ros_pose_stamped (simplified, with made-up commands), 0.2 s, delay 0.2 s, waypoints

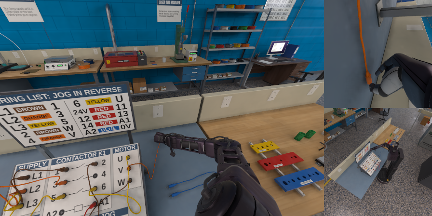R 528 -429 26, 50 -53 -68, 75 66 4, 12, tips 13 22 104, 13 57 105, 5 36 62, -8 34 55, -18 33 50. Base. Head -43 35. Camera 115 -64 670, 60 -56 -58, -69 -73 0
pose: {position: {x: 0.5279, y: -0.4293, z: 0.0259}, orientation: {x: 0.386, y: 0.832, z: -0.146, w: 0.369}}
gripper: {position: 0.0120}
thumb: {thumb_x: 0.0131, thumb_y: 0.0221, thumb_z: 0.1036}
index: {index_x: 0.0133, index_y: 0.0569, index_z: 0.1047}
middle: {middle_x: 0.0051, middle_y: 0.0364, middle_z: 0.0616}
ring: {ring_x: -0.0085, ring_y: 0.0337, ring_z: 0.0551}
little: {little_x: -0.0179, little_y: 0.0329, little_z: 0.0499}
base: {forward: 0.0000, left: 0.0000, turn_left: 0.000}
head: {pan: -0.755, tilt: 0.612}

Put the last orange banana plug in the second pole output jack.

pose: {position: {x: 0.5273, y: -0.4297, z: 0.0087}, orientation: {x: 0.387, y: 0.831, z: -0.145, w: 0.372}}
gripper: {position: 0.0115}
thumb: {thumb_x: 0.0129, thumb_y: 0.0212, thumb_z: 0.1041}
index: {index_x: 0.0119, index_y: 0.0569, index_z: 0.1053}
middle: {middle_x: 0.0050, middle_y: 0.0364, middle_z: 0.0625}
ring: {ring_x: -0.0085, ring_y: 0.0337, ring_z: 0.0552}
little: {little_x: -0.0178, little_y: 0.0329, little_z: 0.0504}
base: {forward: -0.0003, left: -0.0002, turn_left: 0.000}
head: {pan: -0.752, tilt: 0.613}
